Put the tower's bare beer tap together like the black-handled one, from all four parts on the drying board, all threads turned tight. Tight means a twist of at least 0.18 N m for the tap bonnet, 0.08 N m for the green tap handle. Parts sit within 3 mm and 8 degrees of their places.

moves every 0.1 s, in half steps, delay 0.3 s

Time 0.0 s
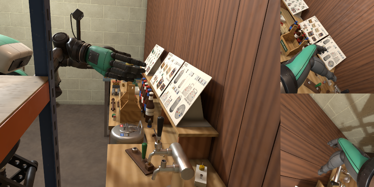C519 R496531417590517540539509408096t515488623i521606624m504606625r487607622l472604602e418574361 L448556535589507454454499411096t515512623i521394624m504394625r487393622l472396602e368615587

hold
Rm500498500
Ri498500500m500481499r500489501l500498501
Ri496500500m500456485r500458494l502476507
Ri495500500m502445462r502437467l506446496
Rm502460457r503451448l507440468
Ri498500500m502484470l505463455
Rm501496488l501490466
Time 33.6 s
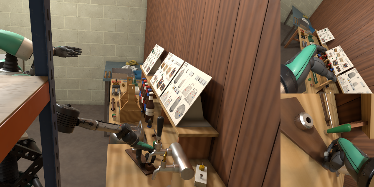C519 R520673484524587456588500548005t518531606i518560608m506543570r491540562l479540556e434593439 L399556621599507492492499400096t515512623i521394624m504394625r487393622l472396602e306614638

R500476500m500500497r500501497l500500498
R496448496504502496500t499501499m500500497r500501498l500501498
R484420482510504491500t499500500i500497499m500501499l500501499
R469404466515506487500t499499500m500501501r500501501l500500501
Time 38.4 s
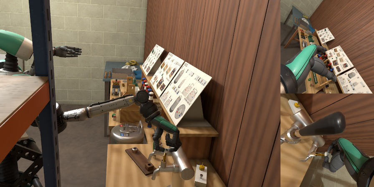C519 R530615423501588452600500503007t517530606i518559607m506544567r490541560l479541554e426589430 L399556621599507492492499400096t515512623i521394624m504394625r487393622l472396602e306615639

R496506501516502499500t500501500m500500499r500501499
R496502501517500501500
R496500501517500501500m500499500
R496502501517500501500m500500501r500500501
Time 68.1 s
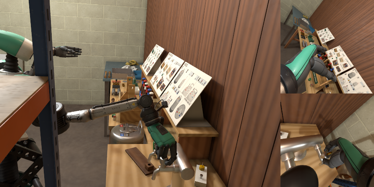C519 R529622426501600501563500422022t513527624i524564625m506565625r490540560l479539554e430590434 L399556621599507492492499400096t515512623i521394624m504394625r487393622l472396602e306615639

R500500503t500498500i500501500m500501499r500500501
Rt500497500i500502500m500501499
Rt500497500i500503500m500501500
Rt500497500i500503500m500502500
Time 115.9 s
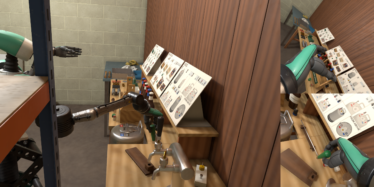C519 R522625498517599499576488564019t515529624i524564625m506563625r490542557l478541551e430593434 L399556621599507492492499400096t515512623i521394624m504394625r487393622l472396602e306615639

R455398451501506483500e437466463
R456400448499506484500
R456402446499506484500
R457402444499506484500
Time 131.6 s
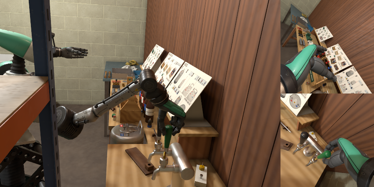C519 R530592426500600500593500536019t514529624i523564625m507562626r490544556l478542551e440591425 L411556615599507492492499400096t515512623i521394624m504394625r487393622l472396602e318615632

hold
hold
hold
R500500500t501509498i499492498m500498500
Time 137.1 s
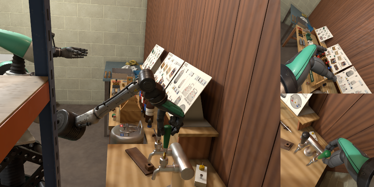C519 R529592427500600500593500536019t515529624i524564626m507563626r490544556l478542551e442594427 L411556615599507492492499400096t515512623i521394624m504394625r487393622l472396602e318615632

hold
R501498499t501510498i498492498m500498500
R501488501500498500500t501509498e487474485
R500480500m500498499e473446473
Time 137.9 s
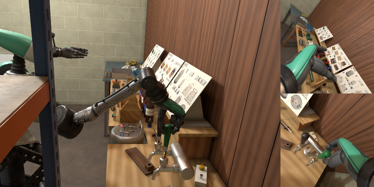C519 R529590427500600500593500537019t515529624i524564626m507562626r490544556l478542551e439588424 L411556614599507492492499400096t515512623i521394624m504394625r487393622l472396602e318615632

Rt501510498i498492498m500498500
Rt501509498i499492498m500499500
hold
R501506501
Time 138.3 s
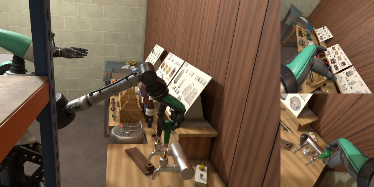C519 R529587426499600500593501536019t515529624i524564625m506562625r490544556l478542551e435578422 L411556615599507492492499400096t515512623i521394624m504394625r487393622l472396602e318615632

R504516504
R505520506
R504518504e499520499
R501510501e499510499
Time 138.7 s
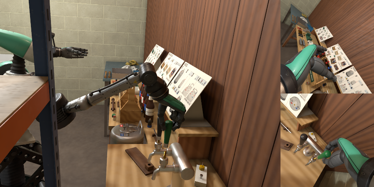C519 R529587426500600500593500536019t515529624i524564626m506562626r490544556l478542551e435579422 L411556614599507492492499400096t515512623i521394624m504394625r487393622l472396602e318615632

R499504501
hold
hold
hold
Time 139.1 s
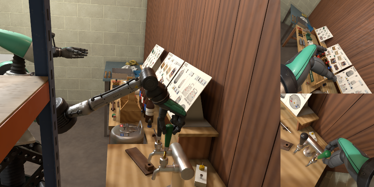C519 R530591427500600500593500536019t515529624i524564626m506562626r490544556l478542551e436582422 L411556614599507492492499400096t515512623i521394624m504394625r487393622l472396602e318615632

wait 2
R499500499
R500504500
R500504500
R499504501
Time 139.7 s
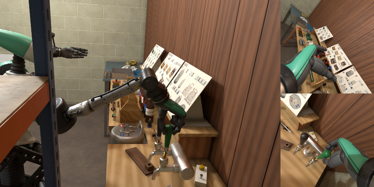C519 R530592427500600500593500536019t515529624i524564626m506562626r490544556l478542551e436582422 L411556614599507492492499400096t515512623i521394624m504394625r487393622l472396602e318615632

R499504501
R500504500
R501498499t502511497i499491497m500497499
hold
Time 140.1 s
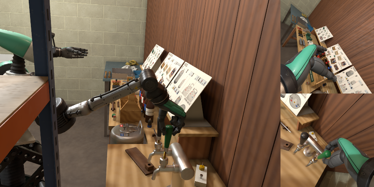C519 R530592427500600500593500536019t515529624i524564626m506562626r490544556l478542551e435582421 L411556614599507492492499400096t515512623i521394624m504394625r487393622l472396602e318615632

hold
hold
hold
hold
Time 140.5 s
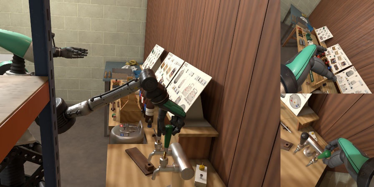C519 R530592427500600500593500536019t515529624i524564625m506562626r490544556l478542551e435582421 L411556614599507492492499400096t515512623i521394624m504394625r487393622l472396602e318615632

R500502500
hold
R497504500
R500500500t502512497i498490497
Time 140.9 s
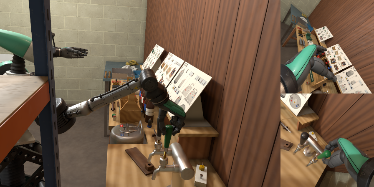C519 R530592427500600500593500536019t515529624i524564625m506562626r490544556l478542551e435582421 L411556614599507492492499400096t515512623i521394624m504394625r487393622l472396602e318615632

R501498499
hold
hold
hold
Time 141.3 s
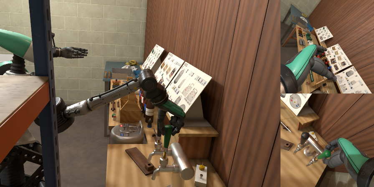C519 R530592427500600500593500536019t515529624i524564625m506562625r490544556l478542551e435582421 L411556615599507492492499400096t515512623i521394624m504394625r487393622l472396602e318615632

hold
R499488499e499492501
R499480499e501488504
R497476497e503486506
R499478499
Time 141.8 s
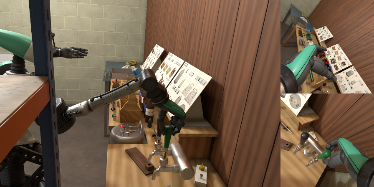C519 R530592427500600500593500536019t515529624i524564625m506562625r490544556l478542551e435582421 L411556614599507492492499400096t515512623i521394624m504394625r487393622l472396602e318615632

R500484500
hold
hold
hold
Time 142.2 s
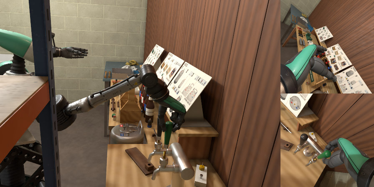C519 R530588427500600500593500536019t515529624i524564625m506562625r490544556l478542551e435579422 L411556614599507492492499400096t515512623i521394624m504394625r487393622l472396602e318615632

R497508494
R496516496e499530496
R497518500e502526496
R499514501e496512496
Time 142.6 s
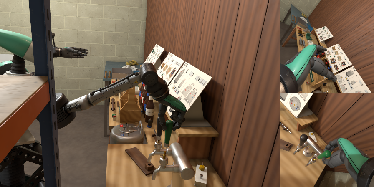C519 R530587427500600500593500536019t515529624i524564625m506562625r490544556l478542551e435578422 L411556614599507492492499400096t515512623i521394624m504394625r487393622l472396602e318615632

R499508501
hold
hold
R500500500
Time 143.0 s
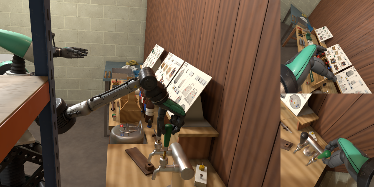C519 R529591426500600500593500536019t515529624i524564625m506562625r490544556l478542551e435582421 L411556614599507492492499400096t515512623i521394624m504394625r487393622l472396602e318615632

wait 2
R499500499
R499502499
R500504500
R500504500
R500502500
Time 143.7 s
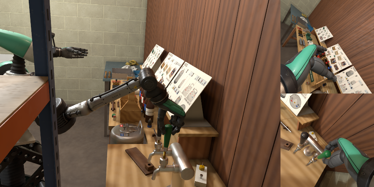C519 R529591426500600500593500536019t515529624i524564625m506562625r490544556l478542551e435582421 L411556614599507492492499400096t515512623i521394624m504394625r487393622l472396602e318615632

R499502499
R500504500
R500506500
R501508501t502513497m501496499
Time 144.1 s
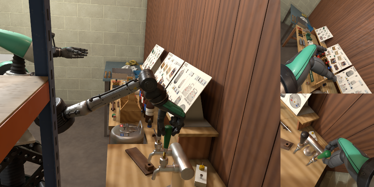C519 R529592426500600500593500536019t515529624i524564625m506562625r490544556l478542551e434582421 L411556614599507492492499400096t515512623i521394624m504394625r487393622l472396602e318615632

R501498499
R501498499
Rt502514496m500497498
hold
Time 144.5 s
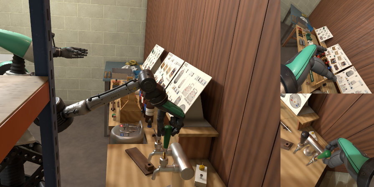C519 R529593426500600500593500536018t515529624i524564625m506562625r490544556l478542551e434581420 L411556615599507492492499400096t515512623i521394624m504394625r487393622l472396602e318615632

hold
R500500500
R500494500t501509498i498492498m500498500
R500484500e505496506
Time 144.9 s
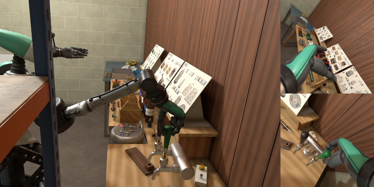C519 R529592426500600500593500536019t515529624i524564625m507562625r490544556l478542551e434582421 L411556614599507492492499400096t515512623i521394624m504394625r487393622l472396602e318615632

R499478499
R499476496m500498499
R499478499e503486506
Re504496504
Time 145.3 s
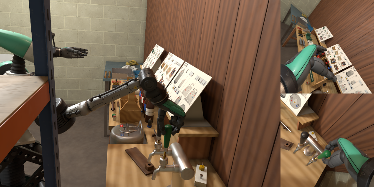C519 R529591426500600500593500536019t515529624i524564626m507562626r490544556l478542551e435582421 L411556614599507492492499400096t515512623i521394624m504394625r487393622l472396602e318615632

hold
hold
hold
R500508500
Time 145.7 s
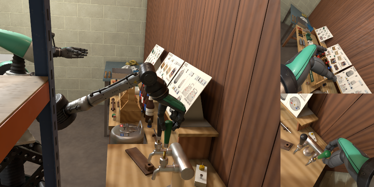C519 R529587426500600500593500536019t515529624i524564626m507562626r490544556l478542551e436579422 L411556614599507492492499400096t515512623i521394624m504394625r487393622l472396602e318615632

R501518504
R503520506e506530500
R501514504e500516497
R500506503e499504499
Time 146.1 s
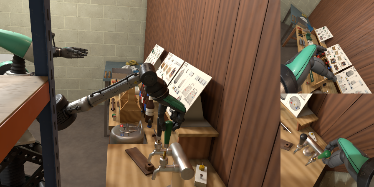C519 R529588426500600500593500536019t515529624i524564626m507562626r490544556l478542551e436580422 L411556614599507492492499400096t515512623i521394624m504394625r487393622l472396602e318615632

R499502501e500504500
Re500502500
hold
hold
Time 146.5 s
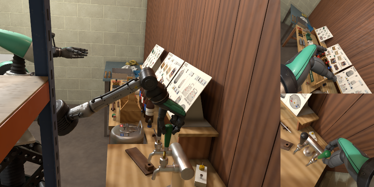C519 R530591426500600500593500536019t515529624i524564626m507562626r490544556l478542551e437584422 L411556614599507492492499400096t515512623i521394624m504394625r487393622l472396602e318615632

hold
R500500500
hold
R499502499
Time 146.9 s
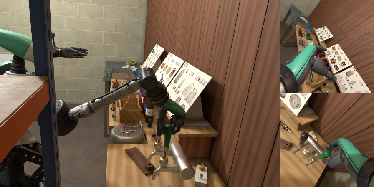C519 R530591426500600500593500536019t515529624i524564626m507562626r490544556l478542551e437584422 L411556614599507492492499400096t515512623i521394624m504394625r487393622l472396602e318615632

R499504499
hold
R499504501t502510498
hold
R500504500
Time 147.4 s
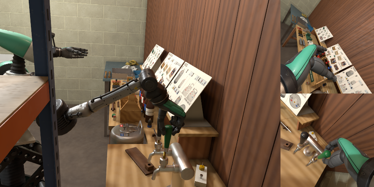C519 R530592426500600500593500536019t515529624i524564626m507562626r490544556l478542551e436584422 L411556614599507492492499400096t515512623i521394624m504394625r487393622l472396602e318615632

R500500500
hold
hold
hold
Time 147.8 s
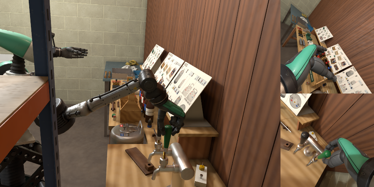C519 R529592426500600500593500536019t515529624i524564626m507562625r490544556l478542551e435583421 L411556615599507492492499400096t515512623i521394624m504394625r487393622l472396602e318615632

hold
hold
R503488500e508500509
R501478499e511498512
R497478494e508494509
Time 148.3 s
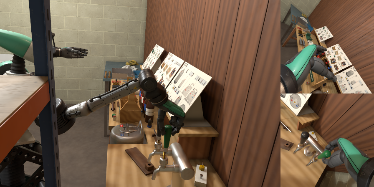C519 R529592426500600500593500536019t515529625i524564626m507562625r490544556l478542551e435583421 L411556614599507492492499400096t515512623i521394624m504394625r487393622l472396602e318615632

R497478494e503488506
R499484499
hold
hold
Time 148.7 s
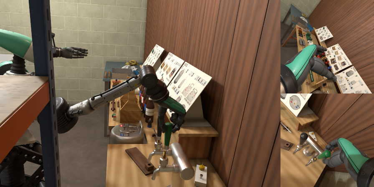C519 R530589426500600500593500536019t516529625i524564626m507562625r490544556l478542551e437582423 L411556614599507492492499400096t515512623i521394624m504394625r487393622l472396602e318615632

hold
R496510501
R493516507
R495518510
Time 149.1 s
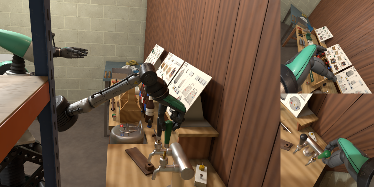C519 R530587426500600500593500536019t516529625i524564626m507562625r490544556l478542551e437581423 L411556614599507492492499400096t515512623i521394624m504394625r487393622l472396602e318615632

R497516506t502512497m499497499
Rt502514496i499491497m499496498
Rt502512497m500497499
Rt502509498i499492498m500498500
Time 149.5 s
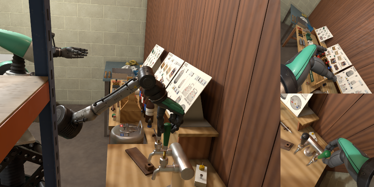C519 R529590427500600500593500536019t516529625i524564626m507562625r490544556l478542551e440590425 L411556614599507492492499400096t515512623i521394624m504394625r487393622l472396602e318615632

hold
R500500500m500498499
R499502499
hold
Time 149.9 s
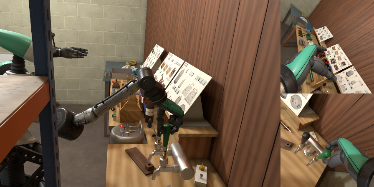C519 R528591427500600500593500536019t516529625i524564626m506562626r490544556l478542551e441592426 L411556614599507492492499400096t515512623i521394624m504394625r487393622l472396602e318615632

R497502500
R497502500
R500504500
R500504500
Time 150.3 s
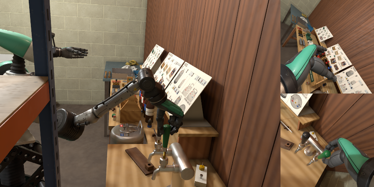C519 R528592427500600500593500536019t516529625i524564626m506562625r490544556l478542551e441593426 L411556614599507492492499400096t515512623i521394624m504394625r487393622l472396602e318615632

R500504500
R500506500
R500500500t501512496i498491497
Rt501513496m500498499
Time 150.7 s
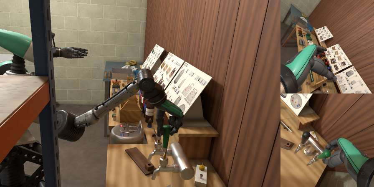C519 R528592427500600500593500536019t516529625i524564626m506562625r490544556l478542551e441594426 L411556614599507492492499400096t515512623i521394624m504394625r487393622l472396602e318615632

hold
Rm500497499
hold
hold
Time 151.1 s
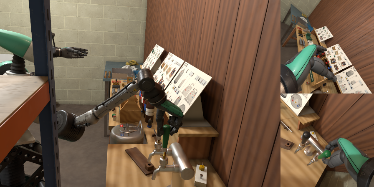C519 R528592427500600500593500536019t516529624i524564625m506562625r490544556l478542551e441594426 L411556614599507492492499400096t515512623i521394624m504394625r487393622l472396602e318615632

Rt501510498i498492498m500498500
R500496500t501509498m500499500
R500484500i499492498
R501476499
R500472497
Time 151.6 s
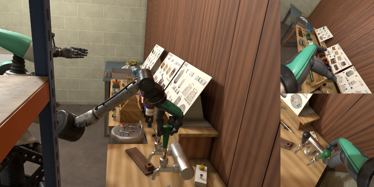C519 R528592427500600500593500536019t515529624i524564625m506562625r490544556l478542551e441594426 L411556614599507492492499400096t515512623i521394624m504394625r487393622l472396602e318615632

R497476497t501511497i498491497m500497499
R499486499t502512496
hold
Rt502509498i499492498m500499499
